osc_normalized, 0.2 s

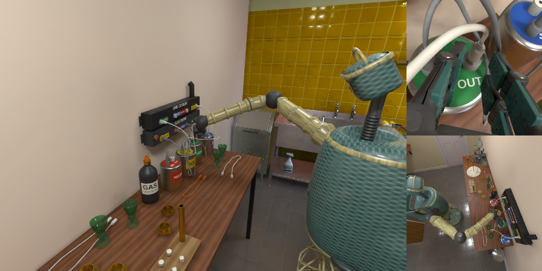R 977 -427 231, 47 -57 -68, -76 -64 1, 30. Base. Camera 256 916 804, 42 -84 -35, -89 -45 1

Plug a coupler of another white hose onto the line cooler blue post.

[-0.150, 0.150, 0.201, 0.000, 0.000, 0.000, 0.47, 0.000, 0.000, 0.000]
